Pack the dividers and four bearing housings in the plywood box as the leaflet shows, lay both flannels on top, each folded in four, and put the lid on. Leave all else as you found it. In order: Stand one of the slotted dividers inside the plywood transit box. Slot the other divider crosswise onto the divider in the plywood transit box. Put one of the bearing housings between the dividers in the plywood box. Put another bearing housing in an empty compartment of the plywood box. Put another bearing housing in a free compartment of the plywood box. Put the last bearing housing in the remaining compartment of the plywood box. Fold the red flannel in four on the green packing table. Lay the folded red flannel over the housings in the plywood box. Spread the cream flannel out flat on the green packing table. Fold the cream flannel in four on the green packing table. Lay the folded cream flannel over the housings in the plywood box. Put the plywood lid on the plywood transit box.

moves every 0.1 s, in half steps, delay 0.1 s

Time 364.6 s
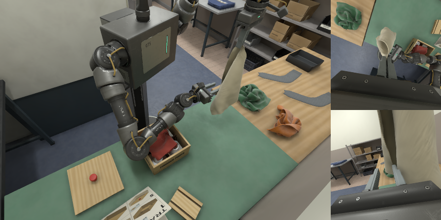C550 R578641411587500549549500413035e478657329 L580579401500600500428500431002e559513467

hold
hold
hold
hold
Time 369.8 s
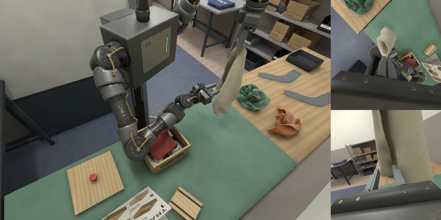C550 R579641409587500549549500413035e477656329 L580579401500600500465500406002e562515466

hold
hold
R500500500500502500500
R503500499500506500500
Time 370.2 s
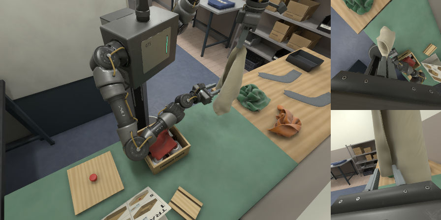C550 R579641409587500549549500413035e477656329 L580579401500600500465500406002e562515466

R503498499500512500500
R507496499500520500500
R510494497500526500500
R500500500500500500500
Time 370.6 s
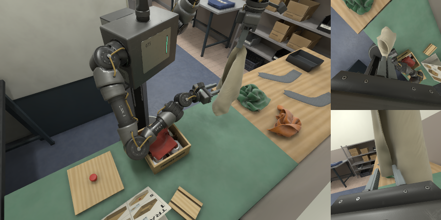C550 R579641409590500544544500410035e477659331 L580579401500600500465500406002e562515465

hold
hold
hold
hold
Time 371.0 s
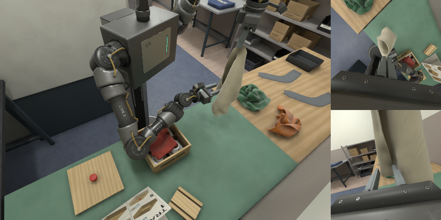C550 R579641409590500544544500410035e477659331 L580579401500600500465500406002e562515466

hold
hold
hold
hold
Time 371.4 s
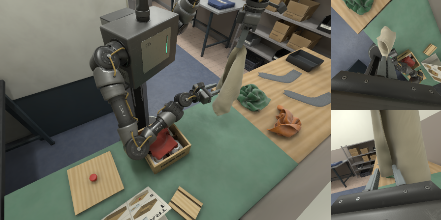C550 R579641409590500544544500410035e477659331 L580579401500600500465500406002e562515466

hold
hold
hold
hold
hold
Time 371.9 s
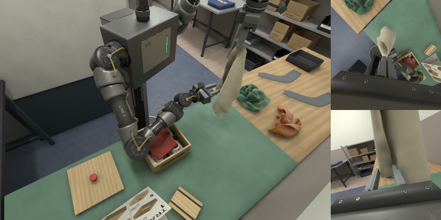C550 R579641409590500544544500410035e477659331 L580579401500600500465500406002e562515466

hold
hold
hold
hold
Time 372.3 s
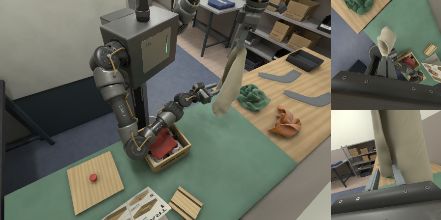C550 R579641409590500544544500410035e477659331 L580579401500600500465500406002e562515466

hold
hold
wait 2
Re510478485
Re523454470
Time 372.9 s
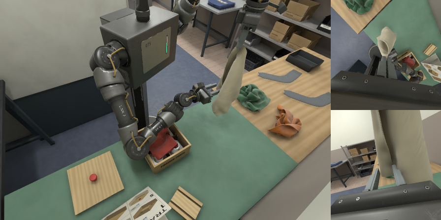C550 R579642409590500544544500410035e478658330 L580579401500600500465500406002e562515466

R500498500e533434461
Re535432467
Re537432472
Re540430475
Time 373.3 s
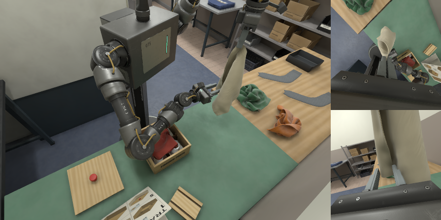C550 R579641409590500543543500410035e484646324 L580579401500600500465500406002e562515466

Re542430480
Re538438487
hold
hold
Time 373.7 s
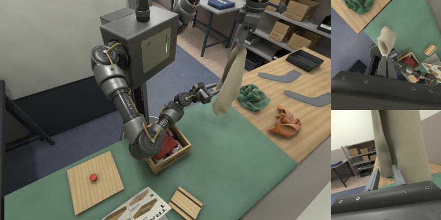C550 R579641409590500543543500410035e489636321 L580579401500600500465500406002e562515466

hold
hold
hold
hold
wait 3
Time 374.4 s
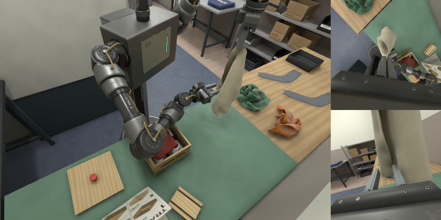C550 R579641409590500543543500410035e490635321 L580579401500600500465500406002e562515466

hold
hold
hold
hold
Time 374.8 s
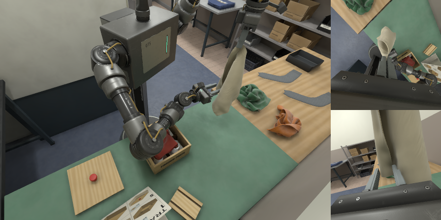C550 R579641409590500543543500410035e490635321 L580579401500600500465500406002e562515466

R502500501500504500500 L500500500500506500500
R503500499500508500500 L500500500500512500500
R505498498500514500500 L500500500500520500500
R508496497500518500500 L499498502500522500500
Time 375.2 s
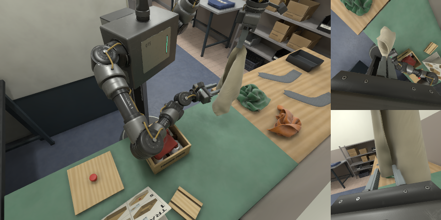C550 R579641409591500541541500409035e491636322 L580579401500600500461500408002e562515466

R508494497500522500500e513540533 L499498502500520500500
R509496495500522500500 L499498502500514500500
R506496496500518500500 L500500500500504500500
R504498495500514500500 L500500500500494500500
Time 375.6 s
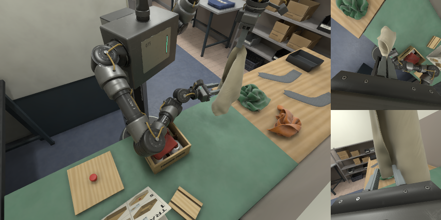C550 R581641408596501527527500404035e493644329 L580579402500600500450500413002e561514466

L501500498500482500500
L500500500500474500500
R500500500 L500500500500466500500
L500500500500460500500e502502501
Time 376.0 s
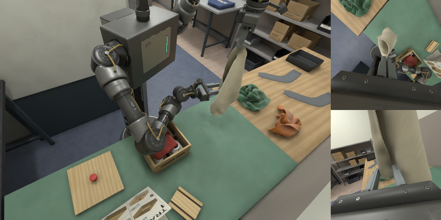C550 R581640407597500524524500403035e493647330 L580579401500600500461500408002e561515466

L500500500500460500500
L499500502500466500500
L497500501500476500500
L500500500500484500500
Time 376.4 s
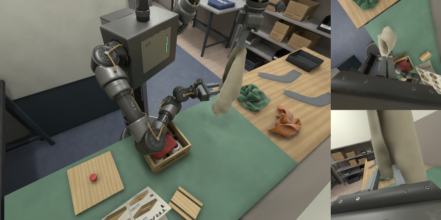C550 R581640408597500524524500403035e493647331 L580579402500600500485500401002e562515465

L500500500500490500500
hold
hold
L500498500
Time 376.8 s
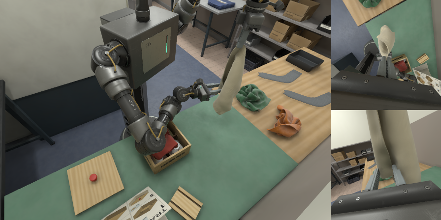C550 R581640408597500524524500403035e493647331 L580580402500600500489500401002e563516465

hold
hold
hold
hold
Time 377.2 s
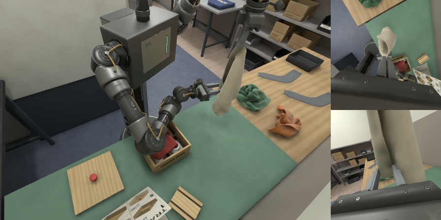C550 R581640408597500524524500403035e493647331 L580579401500600500489500401002e562516465

hold
hold
R487498495
R475498488
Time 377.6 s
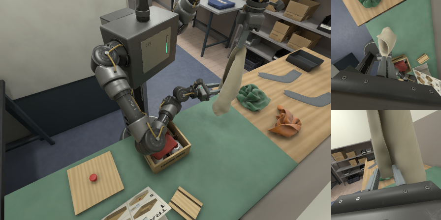C550 R581640408597500524524500403035e493647331 L580579402500600500489500401002e562516465

R473500481
R483500478
R493500484
hold
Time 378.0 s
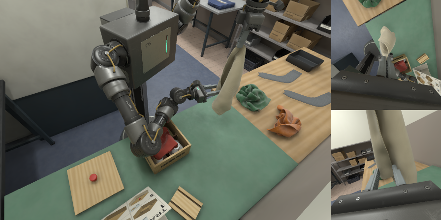C550 R577640404597500524524500403035e488647327 L580579401500600500489500401002e562516465

hold
hold
hold
hold
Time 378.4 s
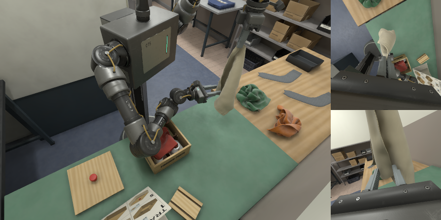C550 R577640404597500524524500403035e488647327 L580579402500600500489500401002e562516465

hold
hold
hold
hold
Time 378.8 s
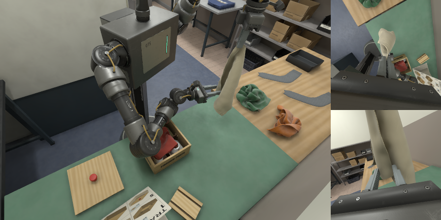C550 R577640404597500524524500403035e488647327 L580579401500600500489500401002e562516465

hold
hold
hold
hold
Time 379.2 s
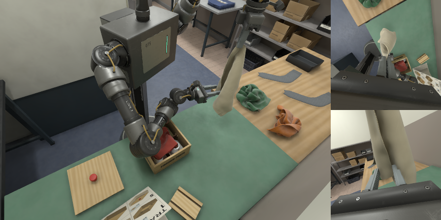C550 R577640404597500524524500403035e488647327 L580579401500600500489500401002e562516465

hold
hold
hold
hold
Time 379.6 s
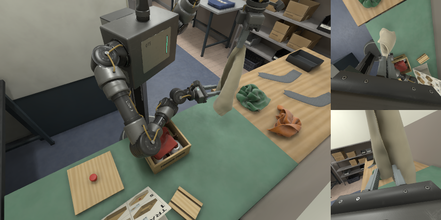C550 R577640404597500524524500403035e488647327 L580579401500600500489500401002e562516465

hold
hold
hold
hold
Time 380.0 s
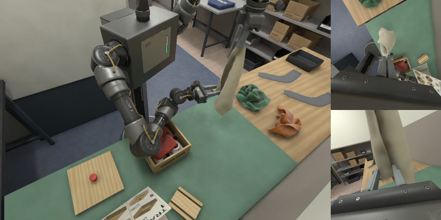C550 R577640404597500524524500403035e488647327 L580579401500600500489500401002e562516465

hold
R499500504496500499508
R500500506491500496515
R498500510486500497500
R499500508486500497507
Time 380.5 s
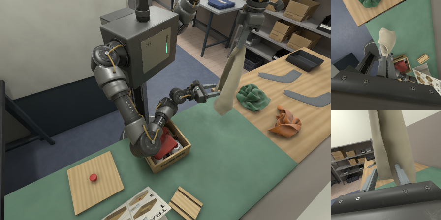C550 R577640405597500524524495403050e488648328 L580579401500600500489500401002e562516465

R496500509486500497500
R496502509486500497507
R496502509486500497500e507506509
R499502508488500497500e508504507
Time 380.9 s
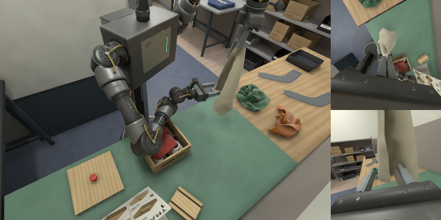C550 R577641406597500524524487404064e489649329 L580579401500600500489500401002e562516465

Re505502504
hold
hold
hold
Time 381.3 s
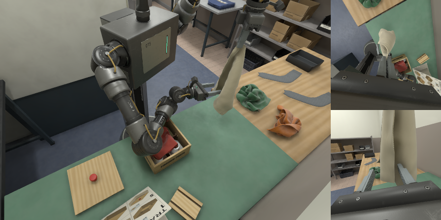C550 R577641407597500524524482404064e490650330 L580579401500600500489500401002e562516465

hold
hold
hold
hold
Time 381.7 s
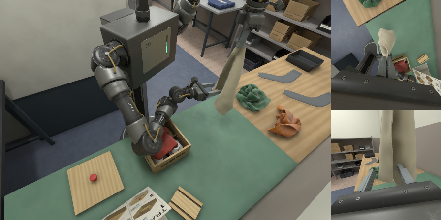C550 R577641407597500524524483404064e490650330 L580579401500600500489500401002e562516465

hold
hold
hold
hold
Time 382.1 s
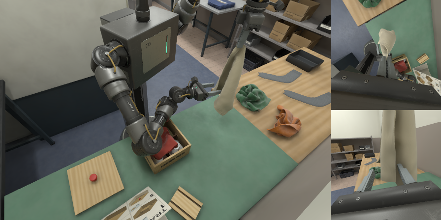C550 R577641407597500524524483404064e490650330 L580579401500600500489500401002e562516465

hold
hold
hold
hold
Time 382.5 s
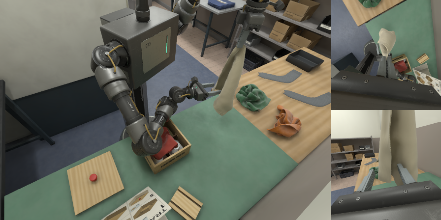C550 R577641407597500524524483404064e490650330 L580579401500600500489500401002e562516465

hold
hold
hold
hold
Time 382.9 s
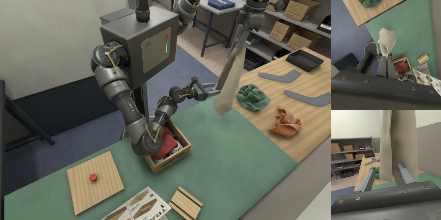C550 R577641407597500524524483404064e490650330 L580579401500600500489500401002e562516465

hold
hold
hold
hold
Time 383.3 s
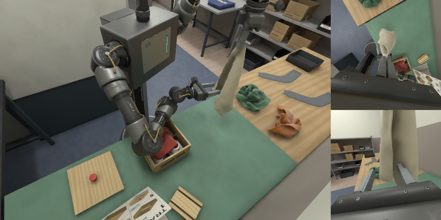C550 R577641407597500524524483404064e490650330 L580579401500600500489500401002e562516465

hold
hold
hold
hold
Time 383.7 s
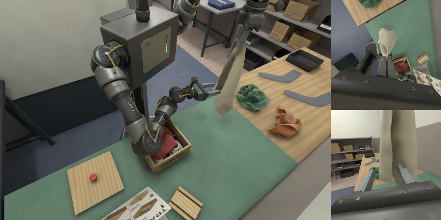C550 R577641407597500524524483404064e490650330 L580579401500600500489500401002e562516465

hold
hold
hold
R499500502500496500500
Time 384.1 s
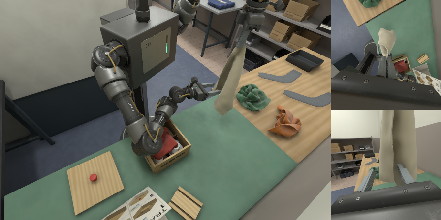C550 R577641407597500524524483404064e490650330 L580579401500600500489500401002e562516465

R499500502502492501495
R497500501504486501500
R497500501506478502490
R497500503507470505500
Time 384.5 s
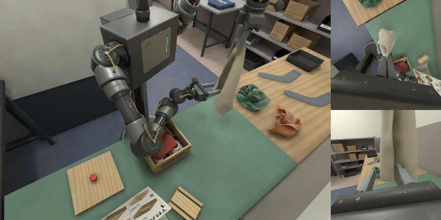C550 R576641407595500532531485406054e489643325 L580579402500600500489500401002e562516465

R495502502509464506493e496406447
R493502501508460507500
R492504503508458507495
R493502501510460508500
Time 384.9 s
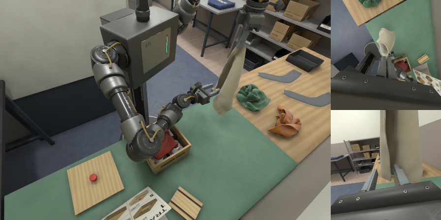C550 R575641408586501551550490414042e488630318 L580579401500600500489500401002e562516465

R493502501510462506496
R493500501509466506500
R493500501507470505500
R496498500505478504500
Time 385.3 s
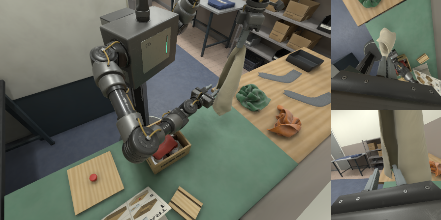C550 R574641408570500571571498430038e487620313 L580579401500600500489500401002e562516465

R496500500503486503500
hold
R500500500500498500500
R500500500
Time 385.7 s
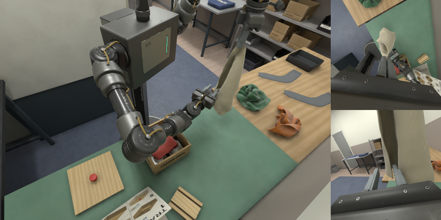C550 R573641408566500575575500434038e487619313 L580579401500600500489500401002e562516465

hold
hold
hold
hold
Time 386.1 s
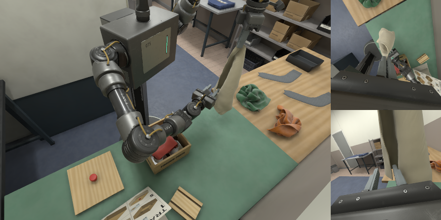C550 R573641408566500575575500434038e487619313 L580579401500600500489500401002e562516465

hold
hold
hold
hold
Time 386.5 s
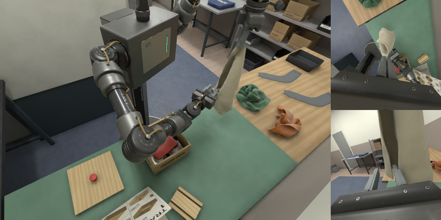C550 R573641408566500575575500434038e487619313 L580579401500600500489500401002e562516465

hold
hold
hold
hold
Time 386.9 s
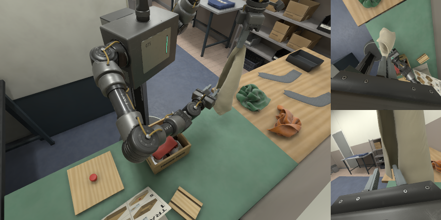C550 R573641408566500575575500434038e487619313 L580579401500600500489500401002e562516465

hold
hold
R505500498500500500462
R512500498
R514498497
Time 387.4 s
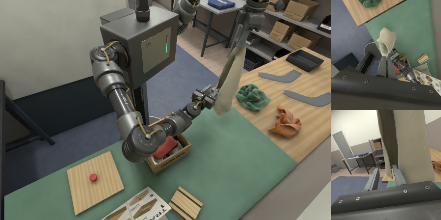C550 R574641408566500575575500434035e487619313 L580579401500600500489500401002e562516465

R512498498
hold
hold
hold
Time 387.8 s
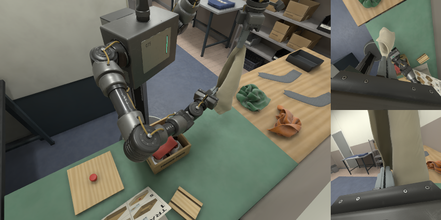C550 R576641407566500575575500434002e488619314 L580579401500600500489500401002e562516465

hold
hold
hold
hold
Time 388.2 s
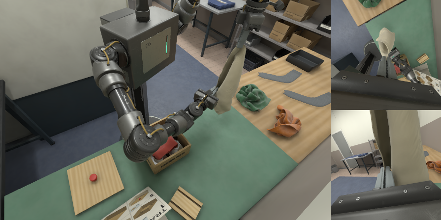C550 R576641407566500575575500434002e488619314 L580579401500600500489500401002e562516465

hold
R500500500
hold
hold
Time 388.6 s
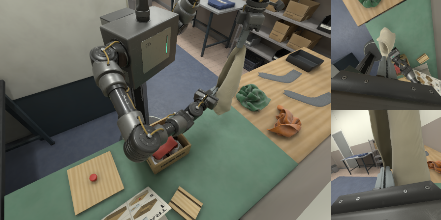C550 R576641407566500575575500434002e488619314 L580579401500600500489500401002e562516465

hold
hold
hold
hold
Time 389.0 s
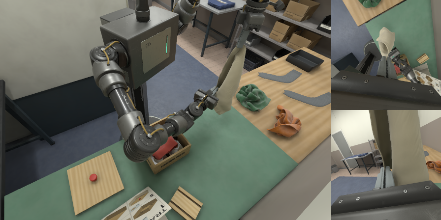C550 R576641407566500575575500434002e488619314 L580579401500600500489500401002e562516465

hold
hold
R483504504494500510500 L501508518501494503500
R462508508487500523500 L505520536504486506500e524500531
R432510513475502540500e492406477 L511536565506476511500e540500555
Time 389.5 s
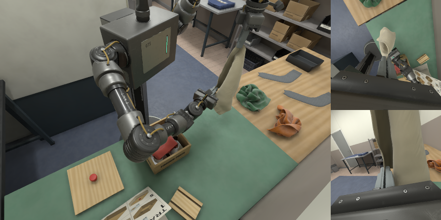C550 R573642408566507575575503434002e488615312 L580581404498600501493501400002e565516468

R412508516469504550500e498372484 L515548586509468515500
R399500515464504557500 L519560598509466515500
R400494512466504557500 L520568599511466515500
R406484509467502556500 L521576593511468515500
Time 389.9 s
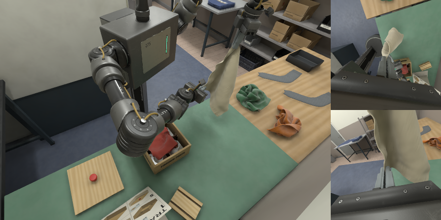C550 R556642410559542569571513431002e487590310 L583591421488599505513507401002e578520482

R411476507468502552500 L517582587509470515500
R419468508469504550500e519302581 L510588582509470515500e574558573
R423464514468504552500 L502592581509470515500
R431462522468504552500 L493592577509470515500
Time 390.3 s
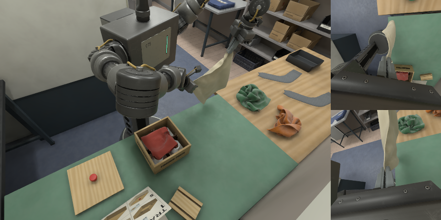C550 R541637412543571557564521426002e490555323 L586607436478597508531515406002e592530495

R438460527467504554500 L486594572509470515500
R448466527471504551500 L482586562508470512500
R457474526473504545500e507412606 L479574552508474512500
R470482520480504533500e509444579 L482552538505480509500
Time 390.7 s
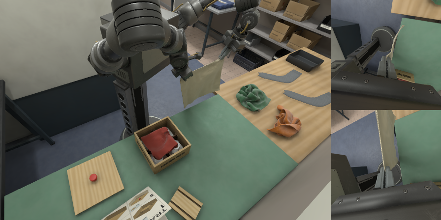C550 R530630417518590541554525420002e491532344 L582624448468594508546523414002e602543506

R478488513487502523500e506464554 L486534524504486506500
R487494506495502513500 L494516510
R493496501498500506500
hold
